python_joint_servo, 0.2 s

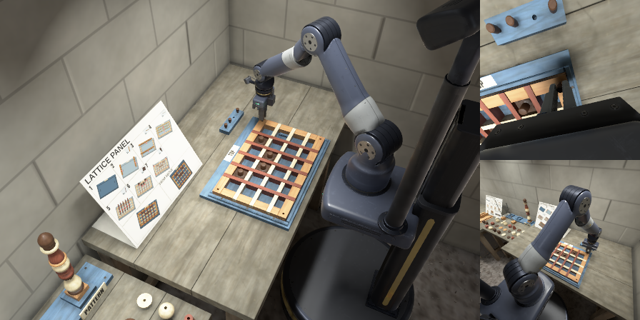R joints 23 54 78 0 48 -23, 529 -200 69, 1 0 -100, 0 -100 0, 12. Torso joints 539. Base. Camera 36 1026 1227, 30 -61 -73, -90 -43 -1
arm.servo_j([0.403, 0.938, 1.361, 0.001, 0.831, -0.403])
arm.gripper.move(0.012)
torso.move(0.539)
base.move(0.000, 0.000, 0.000)

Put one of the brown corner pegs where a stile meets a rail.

arm.servo_j([0.404, 0.950, 1.361, 0.001, 0.818, -0.404])
arm.gripper.move(0.000)
